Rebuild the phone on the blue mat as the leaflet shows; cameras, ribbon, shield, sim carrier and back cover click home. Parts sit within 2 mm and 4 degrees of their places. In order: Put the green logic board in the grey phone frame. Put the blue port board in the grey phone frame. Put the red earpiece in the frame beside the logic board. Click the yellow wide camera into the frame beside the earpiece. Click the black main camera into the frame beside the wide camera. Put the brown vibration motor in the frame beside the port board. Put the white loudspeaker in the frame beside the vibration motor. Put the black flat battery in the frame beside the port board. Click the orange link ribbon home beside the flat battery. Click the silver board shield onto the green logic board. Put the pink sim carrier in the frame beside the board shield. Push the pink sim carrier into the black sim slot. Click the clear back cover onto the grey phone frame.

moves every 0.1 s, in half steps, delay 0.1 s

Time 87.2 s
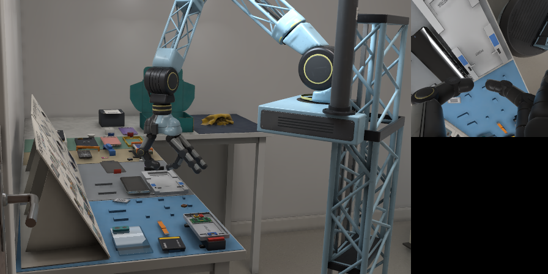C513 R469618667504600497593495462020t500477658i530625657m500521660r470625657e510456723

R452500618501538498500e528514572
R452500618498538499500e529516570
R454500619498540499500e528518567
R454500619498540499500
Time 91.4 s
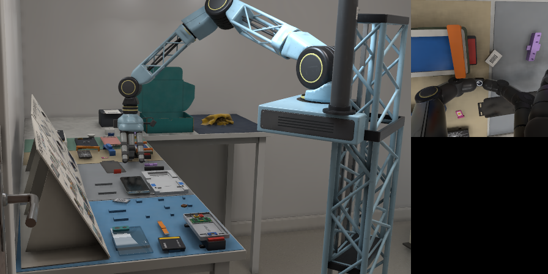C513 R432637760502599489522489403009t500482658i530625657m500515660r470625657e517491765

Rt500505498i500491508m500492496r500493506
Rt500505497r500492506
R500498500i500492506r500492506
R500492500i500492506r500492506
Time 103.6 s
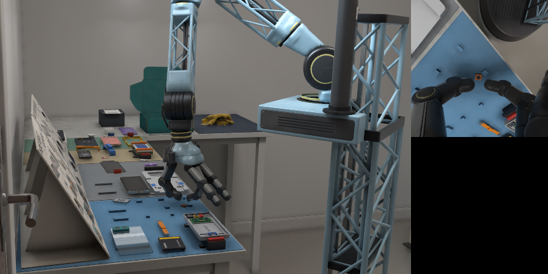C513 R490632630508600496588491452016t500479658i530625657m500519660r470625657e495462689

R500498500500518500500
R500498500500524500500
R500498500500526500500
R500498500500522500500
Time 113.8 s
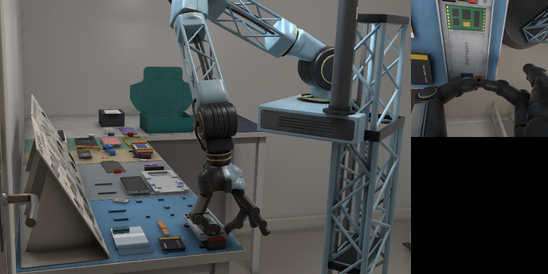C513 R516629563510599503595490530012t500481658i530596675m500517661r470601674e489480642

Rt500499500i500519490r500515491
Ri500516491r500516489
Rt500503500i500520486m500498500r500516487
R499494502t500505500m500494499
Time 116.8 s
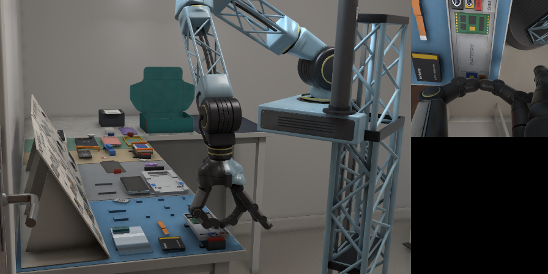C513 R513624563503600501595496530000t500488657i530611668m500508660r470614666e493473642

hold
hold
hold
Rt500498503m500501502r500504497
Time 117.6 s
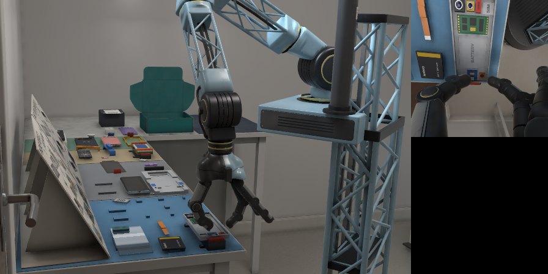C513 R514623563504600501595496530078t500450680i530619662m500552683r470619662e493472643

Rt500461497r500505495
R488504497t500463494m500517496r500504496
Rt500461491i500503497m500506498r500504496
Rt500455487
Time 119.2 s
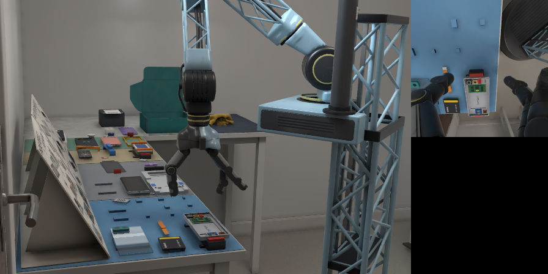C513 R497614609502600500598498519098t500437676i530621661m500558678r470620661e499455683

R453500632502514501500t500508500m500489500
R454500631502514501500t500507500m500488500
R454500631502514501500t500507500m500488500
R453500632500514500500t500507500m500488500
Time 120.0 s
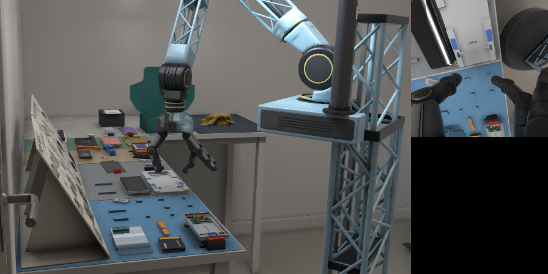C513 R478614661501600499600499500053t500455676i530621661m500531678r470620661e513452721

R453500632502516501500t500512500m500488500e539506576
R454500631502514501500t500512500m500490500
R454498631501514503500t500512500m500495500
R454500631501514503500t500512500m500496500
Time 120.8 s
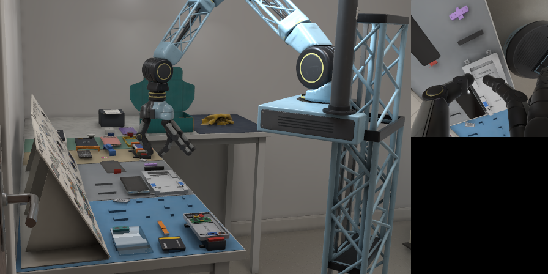C513 R458614717500600499598500480016t500476676i530621661m500515678r470622659e528458750

R453500632502512501500r500503497
R454502631502512501500t500505500m500501500e522540557
R453504630502510501500t500502499m500497499
R461518616501508503500t500502500i500505496m500501500r500504496
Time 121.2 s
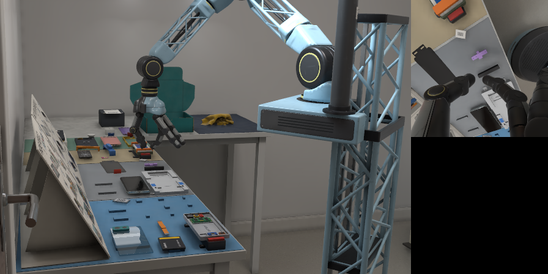C513 R450615740500600499596500473012t500480676i530621661m500516678r470621660e533467762

R464532597501506503500
R473544570502504501500
R481550549502504501500i500501499r500503497
R490546524
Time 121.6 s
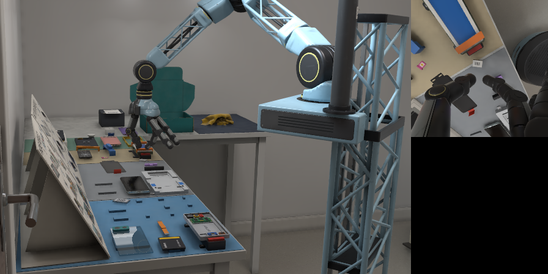C513 R444623756500600499595500470012t500481676i530625657m500517678r470621660e531477768

R497536510
R499518502r500503497
R500508500
hold
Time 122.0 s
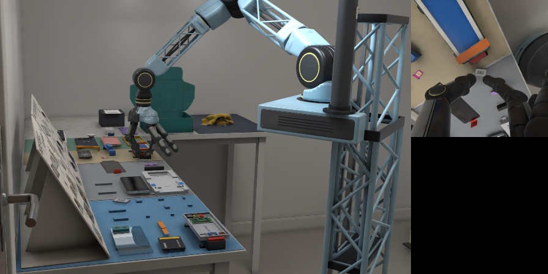C513 R444627757499600499595500469012t500481676i530625657m500517678r470619662e530480769

Rr500503497
hold
R502502501502502501500r500503497
R506504501502504501500r500503497
R508506502501508498500r500503497
R508506502501508498500
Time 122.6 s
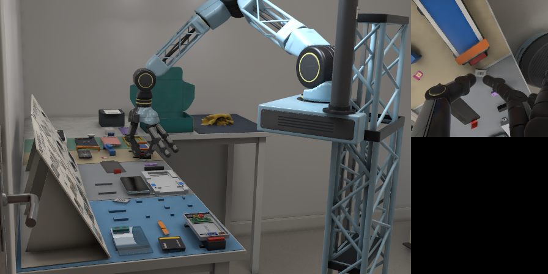C513 R444628757499600500595501468012t500481676i530625657m500517678r470617664e529480768

R506508501501506498500r500505496
R504510500
R503512499
R500514500r500505496
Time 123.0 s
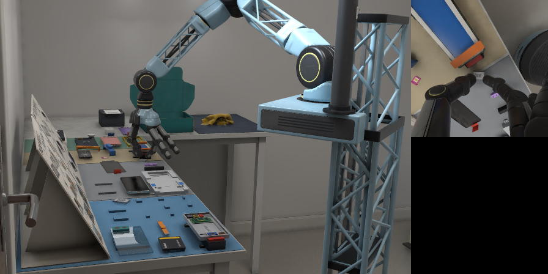C513 R445630757500600501593500464012t500481676i530625657m500517678r470620662e528480768

R500512500r500505496
R500512500
R500512500
R500500500
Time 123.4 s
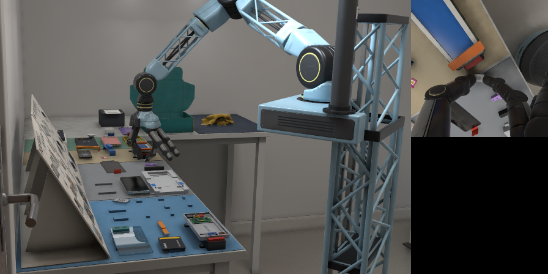C513 R445632758500600501593500464011t500482675i530625657m500517678r470623659e527481768

Rr500502498
Rt500499501
hold
Rr500503497
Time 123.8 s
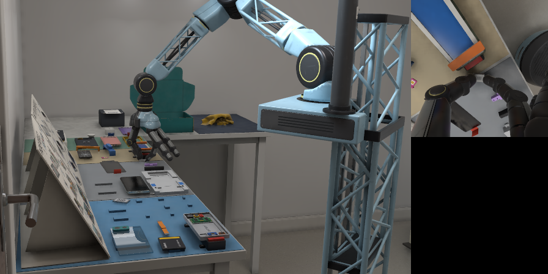C513 R445632758500600501593500464012t500481676i530625657m500517678r470623659e528481768

R500500500
Rt500501500m500499500r500502498
Rt500504500m500496500
Rt500505500m500495500
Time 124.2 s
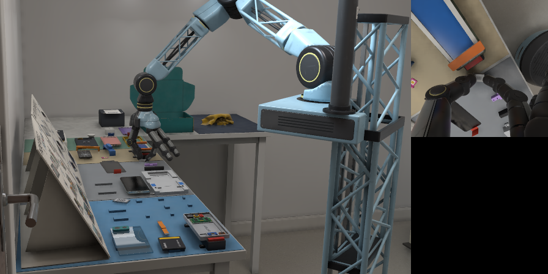C513 R445632758500600501593500464010t500482676i530625657m500516678r470622659e528481768

Rt500505500m500495500
Rt500505500m500495500
Rt500505500m500494500
Rt500502500m500494500
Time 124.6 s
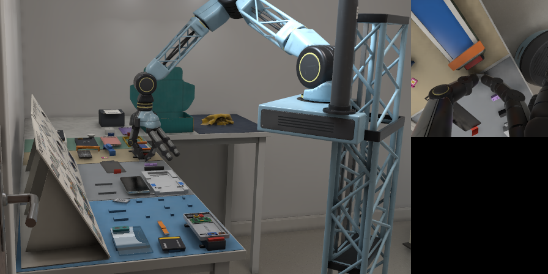C513 R445631757500600501593500464003t500486676i530625657m500513679r470622660e528481768

Rt500502499m500497499
Rt500506497i500497503m500492496r500501499
Rt500509495i500493506m500487493r500497502
Rt500511495i500493506m500484492r500493506
R500498500i500492506m500484493r500492506
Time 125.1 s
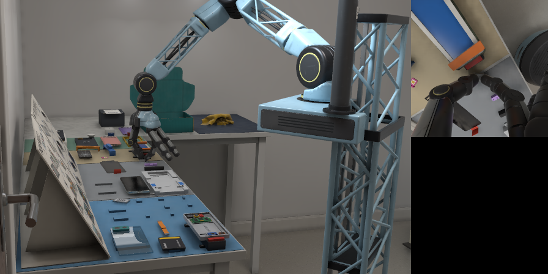C513 R445631758500600501593500464002t500486676i530621661m500512678r470617663e528481768

R500492500i500492506r500494504
R500482500i500492506r500496503
R501474498i500492505r500494504
R501470498i500492505
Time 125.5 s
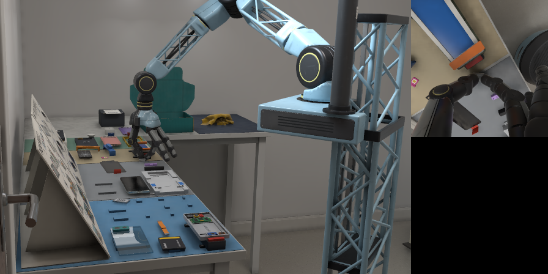C513 R445629758500600501593500464002t500486676i530611668m500512678r470611668e529479767

R500470500i500493504r500498501
R500478500i500492504r500498501
hold
R500500500i500494503r500496502
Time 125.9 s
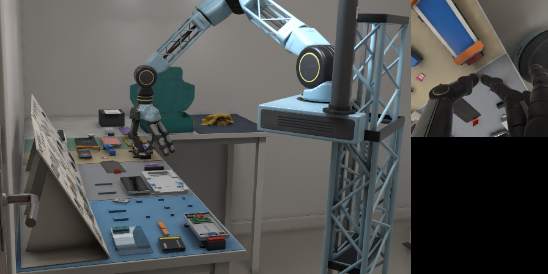C513 R445624757500600501593500464002t500486676i530601673m500512678r470606671e530476767

Ri500494503
Rr500496502
R502492497r500496502
R504474489500502500500
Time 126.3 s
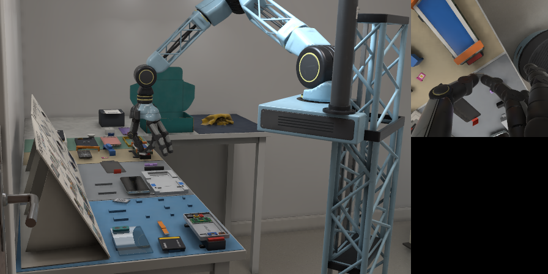C513 R445624757500600501593500464002t500486676i530595676m500512678r470601674e530476767

R509458473
R514452448500504500500r500497501
R524460419500508500500
R530472393500510500500
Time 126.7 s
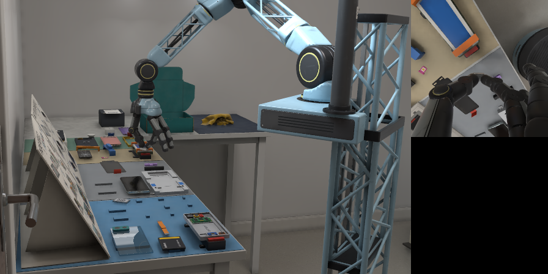C513 R447617750500600501593501462002t500486676i530595676m500512679r470598675e532467761

R537484373498512499500r500497501
R538494367498514499500
R539500365498516499500
R537500364498516499500e468466431
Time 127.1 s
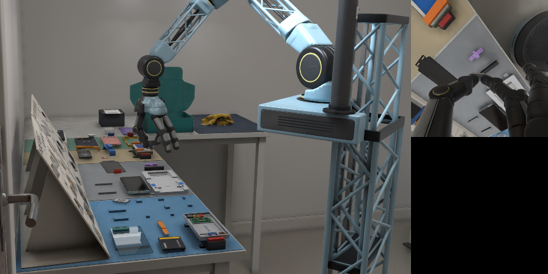C513 R455614726500600501589501454002t500486676i530595676m500512679r470595676e528457748

R539500365498516499500e468470428
R538500367498518499500
R538500367498518499500
R538498367498518499500
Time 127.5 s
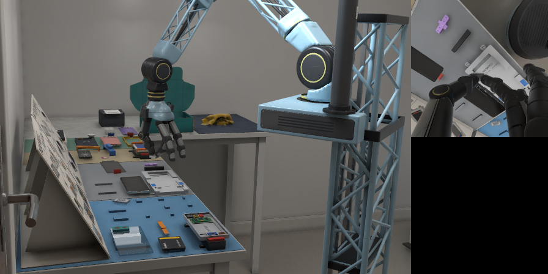C513 R463614695499600501581501442002t500486676i530595676m500512679r470594676e521450731

R540500368498520499500
R538500367498520499500
R537500369498520499500
R537498369498520499500
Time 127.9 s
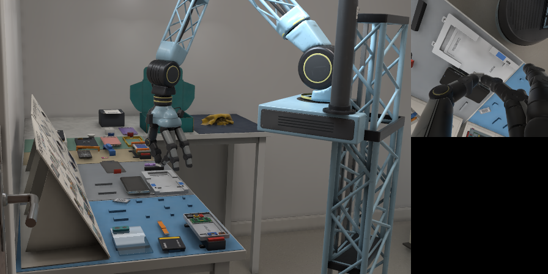C513 R471614669500600500572500431002t500486676i530595676m500512679r470594676e515445711

R540498368498520499500
R538500367498520499500
R538500367500520500500
R539500370500520500500
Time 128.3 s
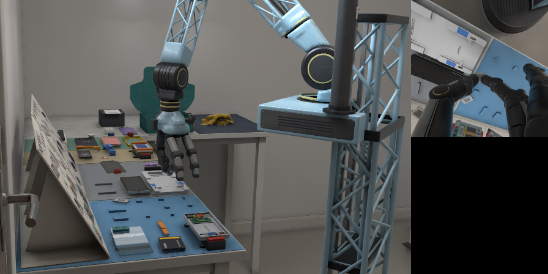C513 R478614646500600500563500422002t500486676i530595676m500512679r470594676e511443689

R540498368498520499500
R540498368498520499500
R537500369498518499500
R538500367497518501500
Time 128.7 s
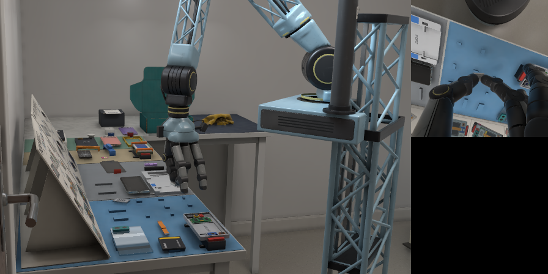C513 R486614620500600501551500414002t500486676i530595676m500512679r470594676e511444669

R540500368497516501500e501512410
R541498366498516499500
R541498366500516500500
R539500365500514500500
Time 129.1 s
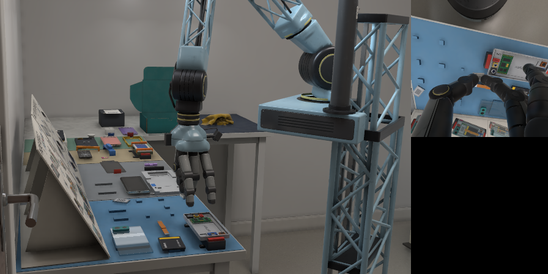C513 R494614590500600500539500408002t500486676i530595676m500512679r470594676e511446650

R538502371499512502500
R532508385497510501500
R527518405498508499500
R523528425498506499500
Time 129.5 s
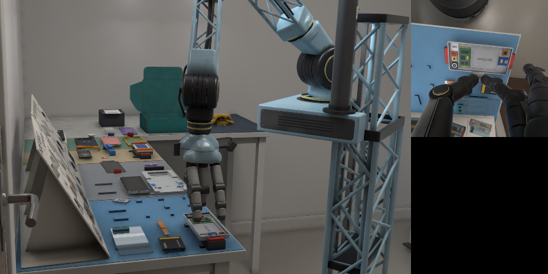C513 R501616567500600501532501405002t500486676i530595676m500512679r470594676e513452633

R515532446
R509530468497502501500
R505526487
hold
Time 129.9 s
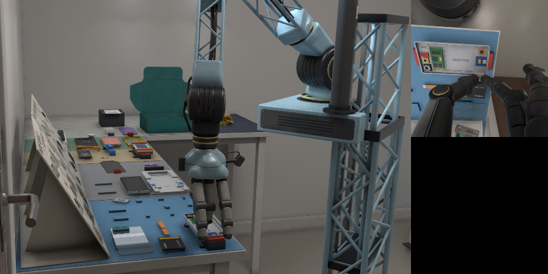C513 R503622559500600500530500405002t500486676i530595676m500512679r470594676e512457625

hold
hold
hold
hold
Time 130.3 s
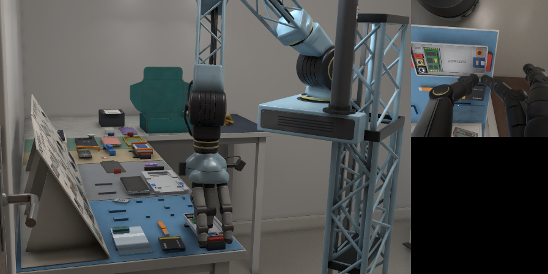C513 R503622559500600500530500405002t500486676i530595676m500512679r470594676e512458625

R503502502
R506504501
R508508502
R506510501
R503512502
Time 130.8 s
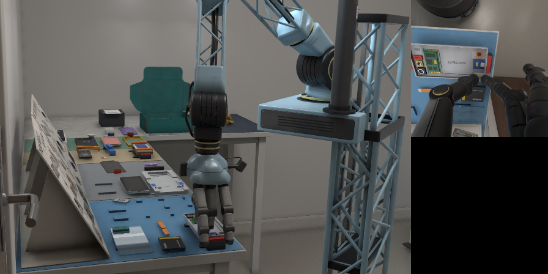C513 R504623559500600500530500405002t500486676i530595676m500512679r470594676e512458624

R500512500
R500512500
R500498500
hold
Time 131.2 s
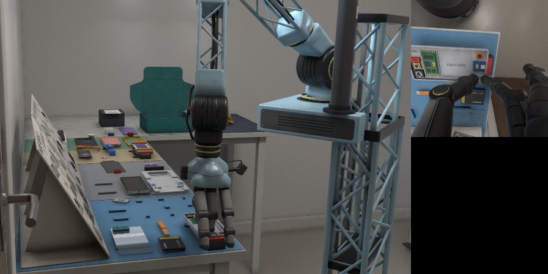C513 R505625559500600500530500405002t500486676i530595676m500512678r470594676e512459624

hold
hold
hold
hold
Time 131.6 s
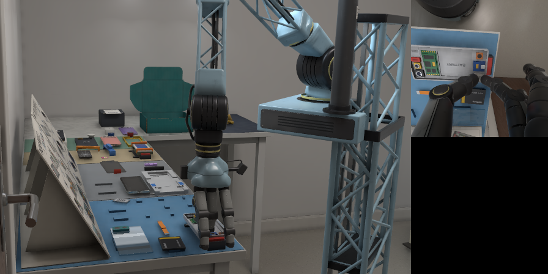C513 R505625559500600500530500405002t500486676i530595676m500512678r470594676e512459624

R501498498
R501496498
R501496498
hold
hold
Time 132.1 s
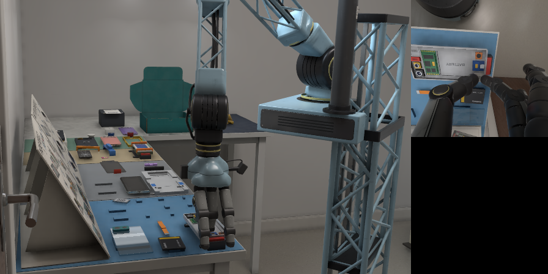C513 R505624559500600500530500405002t500486676i530595676m500512678r470594676e512458624

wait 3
R500504500
R500508500
R500512500
R500498500
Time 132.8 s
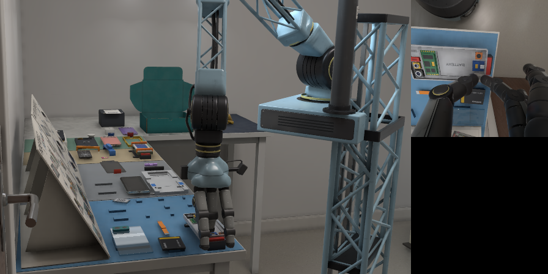C513 R505625559500600499530500405002t500486676i530595676m500512678r470594676e512459623

R500498500
hold
hold
hold
